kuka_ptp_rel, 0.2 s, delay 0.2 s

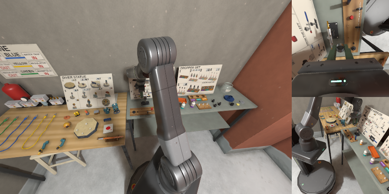R joints -62 41 76 0 63 -71, 375 449 137, 0 -1 -100, -73 -68 1, 26. Torso joints 433. Base. Head 36 42. Camera -102 52 681, 60 44 -67, 59 -80 0

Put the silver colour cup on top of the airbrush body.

PTP_REL {A1 0.44, A2 0.91, A3 -1.85, A4 0.00, A5 0.94, A6 -0.44}
GRIP(17.9)
